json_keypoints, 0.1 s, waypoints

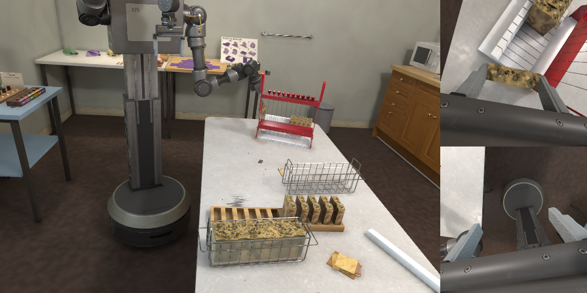R 313 44 494, 0 0 -100, 0 -100 0, 110. L 258 638 212, 17 44 -88, 93 -36 0, 78. Base. Camera 1714 -383 750, -79 41 -44, 43 90 7
{"right": {"points": [312.5, 44.1, 614.4, 312.4, 109.0, 494.3, 312.6, -21.0, 494.4]}, "left": {"points": [237.8, 585.5, 317.8, 303.2, 620.9, 211.7, 212.0, 655.6, 212.0]}, "base": [0.0, 0.0, 0.000]}

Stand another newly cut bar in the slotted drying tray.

{"right": {"points": [312.6, 44.6, 614.3, 312.6, 109.6, 494.3, 312.7, -20.4, 494.3]}, "left": {"points": [229.7, 532.3, 309.1, 288.1, 571.0, 202.7, 207.1, 598.8, 202.8]}, "base": [-0.1, 0.0, 0.000]}
